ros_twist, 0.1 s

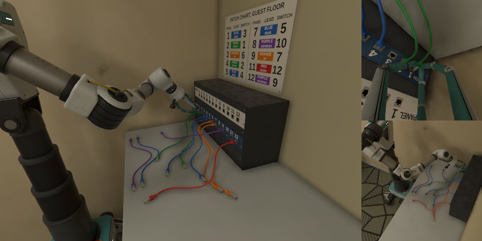R 695 188 918, 62 26 -74, -34 94 5, 7, tips 0 -20 199, 4 2 200, -4 1 200. Base. Camera 395 -685 1262, 22 89 -40, 96 -27 -6

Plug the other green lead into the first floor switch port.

twist: {linear: {x: 0.004, y: -0.023, z: -0.013}, angular: {x: 0.00, y: 0.00, z: 0.00}}
gripper: {position: 0.010}
thumb: {thumb_x: 0.000, thumb_y: 0.000, thumb_z: 0.000}
index: {index_x: 0.000, index_y: 0.000, index_z: 0.000}
middle: {middle_x: 0.000, middle_y: 0.000, middle_z: 0.000}
cmd_vel: {linear: {x: 0.000, y: 0.000}, angular: {z: 0.00}}
